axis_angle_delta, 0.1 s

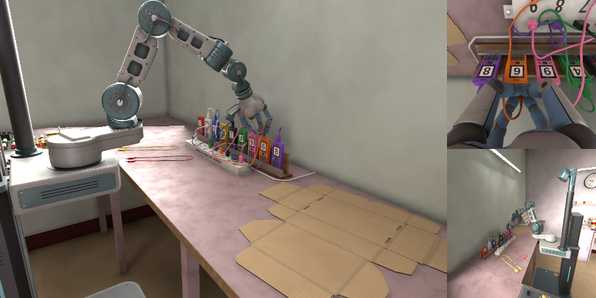R 688 -102 151, 51 -1 -86, 62 70 35, 5, tips 0 -8 154, 7 0 154, 0 15 156, -17 0 157. Base. Camera -42 -921 416, 54 79 -30, 83 -56 1

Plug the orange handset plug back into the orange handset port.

position: 0.1 -0.6 0.2; rotation: 0.05 0.98 0.17 0.1; gripper: 0.0; thumb: 0.0 2.9 -2.3; index: -4.1 0.0 -4.1; middle: 0.0 -4.9 -4.6; ring: 5.0 0.0 -4.7
